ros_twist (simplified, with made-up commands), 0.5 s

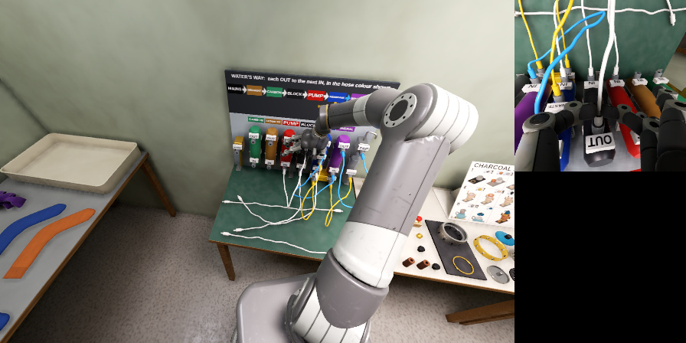R 696 -177 1042, 34 7 -94, 31 94 18, 3, tips 0 -16 157, 30 97 175, 0 10 158, -30 101 173. Base. Head -8 48. Camera 14 147 1712, 66 -9 -74, -14 -99 0

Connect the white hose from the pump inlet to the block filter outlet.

twist: {linear: {x: -0.031, y: 0.012, z: -0.001}, angular: {x: 0.00, y: 0.00, z: 0.00}}
gripper: {position: 0.000}
thumb: {thumb_x: 0.000, thumb_y: -0.002, thumb_z: 0.002}
index: {index_x: 0.000, index_y: -0.003, index_z: 0.001}
middle: {middle_x: 0.000, middle_y: 0.008, middle_z: 0.004}
ring: {ring_x: 0.000, ring_y: -0.004, ring_z: 0.002}
cmd_vel: {linear: {x: 0.002, y: 0.000}, angular: {z: -0.001}}
head: {pan: 0.00, tilt: 0.00}
